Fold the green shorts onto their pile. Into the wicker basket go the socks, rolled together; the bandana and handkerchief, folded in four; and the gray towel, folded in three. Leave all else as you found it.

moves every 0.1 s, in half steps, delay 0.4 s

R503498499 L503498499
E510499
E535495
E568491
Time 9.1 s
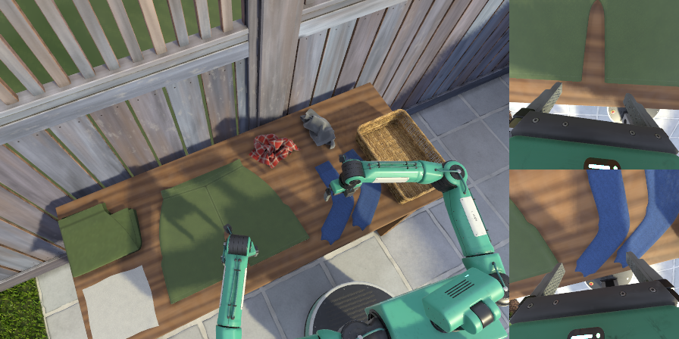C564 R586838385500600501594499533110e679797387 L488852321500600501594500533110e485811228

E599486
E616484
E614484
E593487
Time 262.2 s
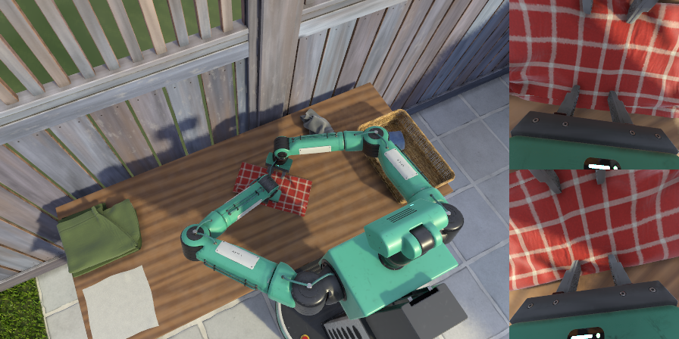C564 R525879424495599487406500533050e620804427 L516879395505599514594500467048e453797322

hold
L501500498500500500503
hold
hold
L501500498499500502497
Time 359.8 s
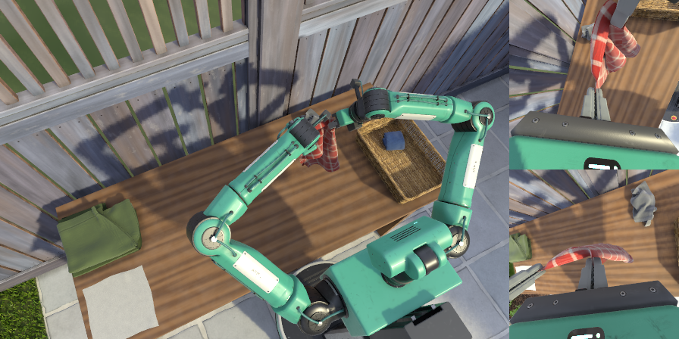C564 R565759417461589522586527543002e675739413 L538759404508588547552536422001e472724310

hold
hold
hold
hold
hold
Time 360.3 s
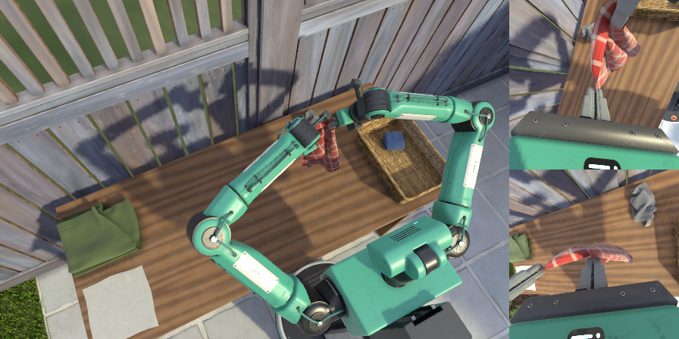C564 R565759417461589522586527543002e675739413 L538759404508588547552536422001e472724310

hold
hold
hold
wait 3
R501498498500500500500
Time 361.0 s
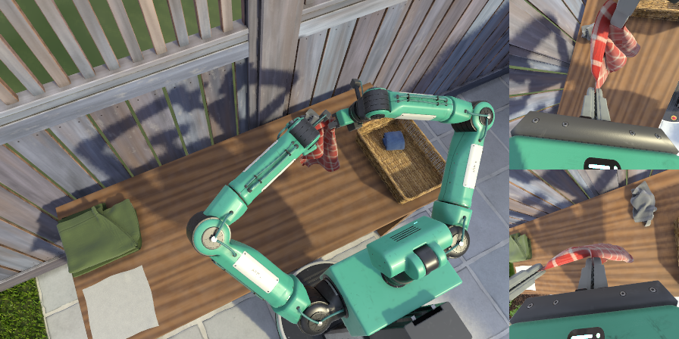C564 R565759417461589522586527543002e675739413 L538759404508588547552536422001e472724310

hold
hold
hold
R502500496500502500528
hold
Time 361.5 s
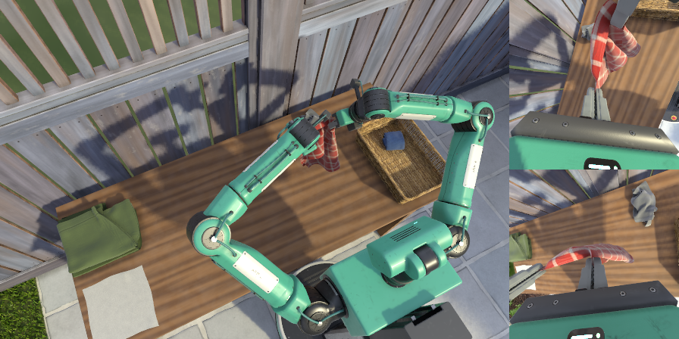C564 R565759417461589522586527544002e675739413 L538759404508588547552536422001e472724310

hold
hold
hold
hold
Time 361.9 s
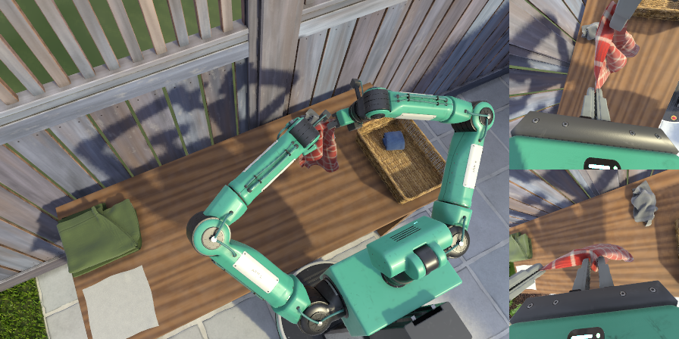C564 R565759417461589522586527543030e676739413 L538759404508588547552536423001e471724310

hold
hold
R499496497501500498500
hold
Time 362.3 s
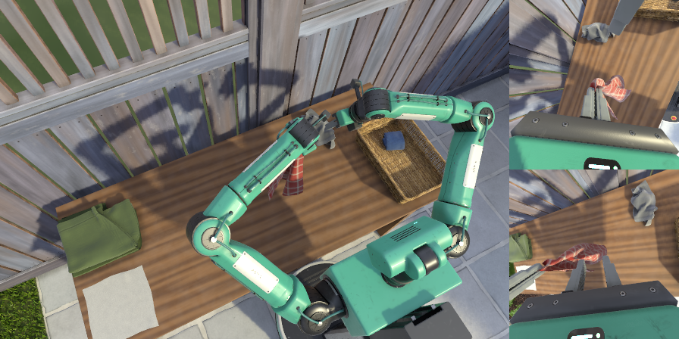C564 R565759417461589522586527543030e675739413 L538759404508588547552536423001e471724310

hold
hold
hold
hold
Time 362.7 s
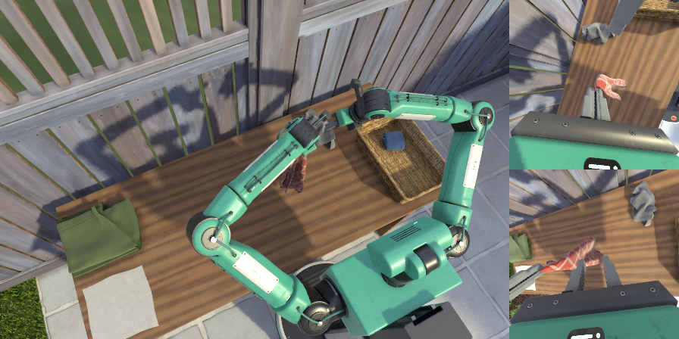C564 R565759417461590522586526543030e675739413 L538759404508588547552536423001e471724310

hold
hold
R508494497500500500503 L499498497
R518488500500500500508 L497496496
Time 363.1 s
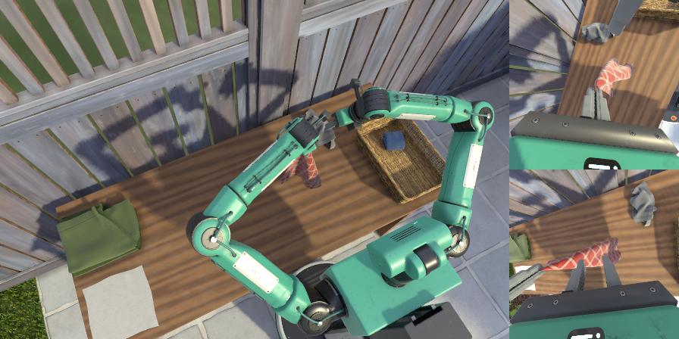C564 R565759417461590522586526543030e675739413 L538759404508588547552536423001e471724310

R530482502501498503500 L496492494
R538480504504496504500 L495488493
R540492505507492508500 L495484493
R536506505512486513500 L496482494503502499500
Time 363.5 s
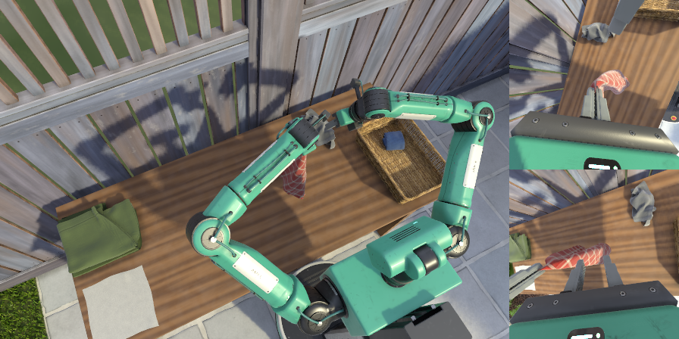C564 R566758417461590522586526543038e675739413 L537759404508588547552536423001e471724310

R534520504514482516500 L497480496504500497500
R532528503515480519503 L497480496504500497500
R530532504515480519500 L497478496503500499500
R528530503517478520500 L497476496505500498500
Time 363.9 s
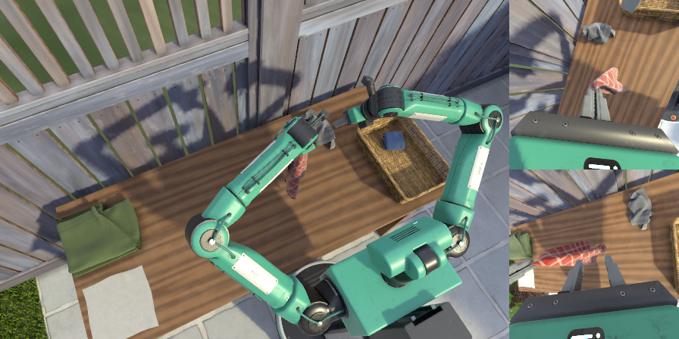C564 R574756419455586524582529550038e686743412 L536756403509588547552536423001e470724308

R529530501517478520500 L498476495505498498500
R529530501517478520500e570552472 L498478495504498497500
R530530499515480519500 L497478496504500497500
R528530498515480519500 L497478496504500497500
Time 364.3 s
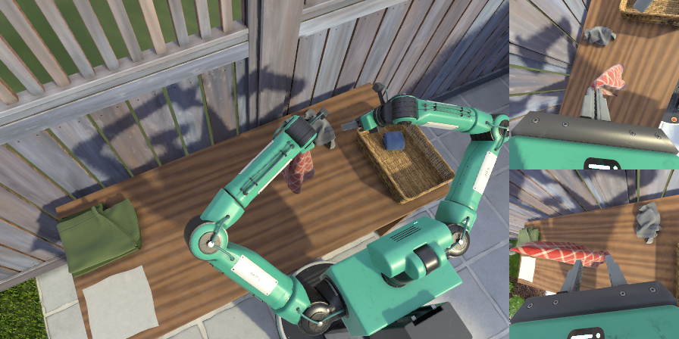C564 R580762420442577525571532563041e697752410 L536753403510587549553537423001e470724307

R520534496517478520500 L497480496
R512542495517478520500 L497482496503500499500e504492496
R505548489515480519500 L497482496e504492496
R499552484517480520500 L497482496
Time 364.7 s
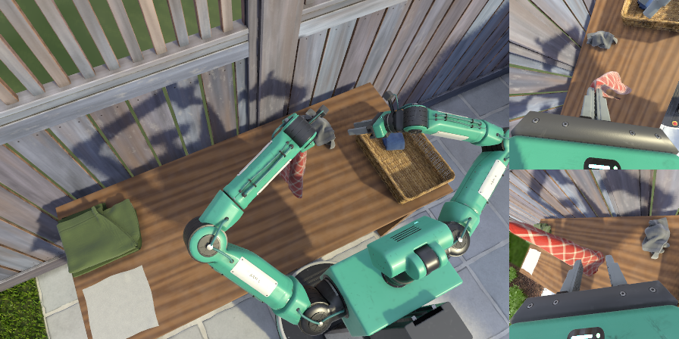C564 R587770421426563523553533578041e716766403 L535747402512585552554538425001e469723305

R496554482517480520500 L498484495
R495558484517478520500 L497484496
R495558484515478519500 L497482496
R494556481515478519500 L497482496
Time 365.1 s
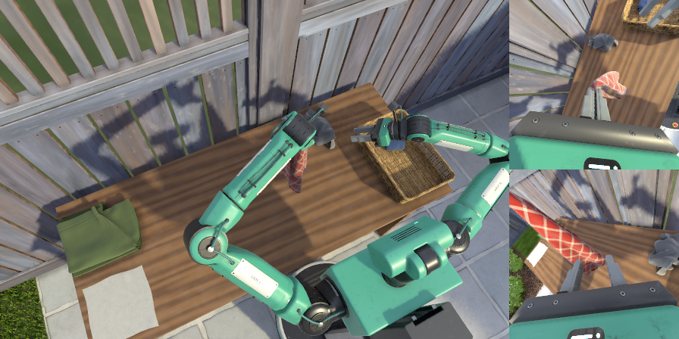C564 R589779420416551519537529588041e723773397 L535744402512584553554539426001e470722304

R494556481517478520500 L498484495
R496558482518480518500 L498484495
R496556485518482518500 L497484496
R496552485516480517500 L497484496
